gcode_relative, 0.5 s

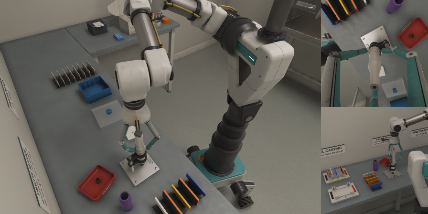R 490 113 144, 0 0 -100, 82 -58 0, 46, tips 0 -29 200, 25 14 199, -25 15 199. Camera 529 512 732, -19 -68 -71, -96 26 1

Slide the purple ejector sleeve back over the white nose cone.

G91 G1 X-0.1 Y0.7 Z58.6 A0.0 B0.0 C0.0 S49.8
M100 (thumb) 0.0 -2.1 0.0
M100 (index) 2.4 2.0 0.1
M100 (middle) -1.8 1.1 0.1
